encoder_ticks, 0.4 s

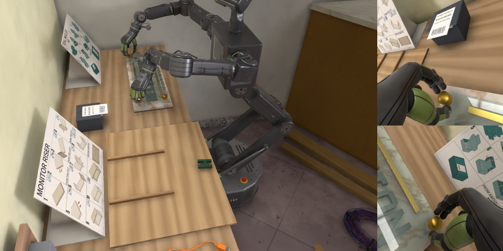R joints 106 73 -111 86 109 -50 -25, 521 -411 65, -1 0 -100, 86 51 -1, 30, tips 15 24 124, 23 69 126, 6 70 126, -10 40 66, -21 39 60. L joints 106 14 -111 96 73 -91 124, 514 63 64, 1 -1 -100, -75 -66 0, 29, tips 15 -25 124, 24 -69 126, 7 -69 126, -10 -40 66, -22 -39 60. Torso joints 328. Base. Camera 559 1370 984, -17 -74 -65, -98 21 1
3249,2876,789,3025,3294,1475,1768,30,15,24,124,23,69,126,6,70,126,-10,40,66,-21,39,60,3259,2206,781,3145,2873,1014,3457,29,15,-25,124,24,-69,126,7,-69,126,-10,-40,66,-22,-39,60,328,0,0,2048

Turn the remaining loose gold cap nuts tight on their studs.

3103,2734,962,2721,3511,1141,1151,30,15,24,124,23,69,125,6,70,126,-10,40,65,-21,39,60,3195,2088,825,2887,3037,809,3750,29,15,-25,124,24,-70,126,7,-69,126,-10,-41,65,-21,-39,59,328,0,0,2048
